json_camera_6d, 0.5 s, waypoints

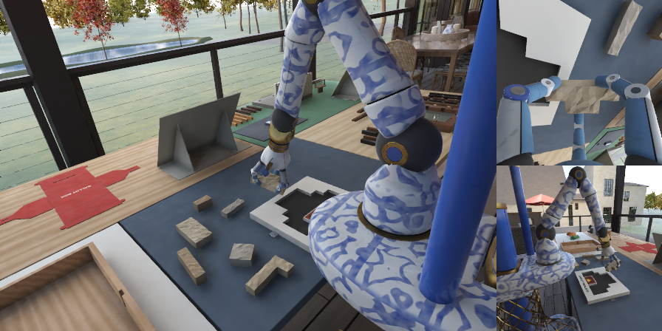R 73 54 994, -11 73 67, -56 -60 57, 68, tips 0 -40 146, 34 16 146, -43 23 147. Base. Camera 600, -10 -88 -46
{"arm": {"position": [0.073, 0.054, 0.994], "rotation": [-0.818, 0.316, -0.480, -0.564, -0.601, 0.566], "gripper": 0.068, "thumb": [0.000, -0.040, 0.146], "index": [0.034, 0.016, 0.146], "middle": [-0.043, 0.023, 0.147]}, "base": [0.000, 0.000, 0.000]}

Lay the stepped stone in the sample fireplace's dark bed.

{"arm": {"position": [0.121, 0.083, 0.943], "rotation": [-0.243, 0.515, -0.822, -0.969, -0.098, 0.225], "gripper": 0.053, "thumb": [0.000, -0.033, 0.144], "index": [0.023, 0.020, 0.144], "middle": [-0.022, 0.011, 0.142]}, "base": [0.000, 0.000, 0.000]}
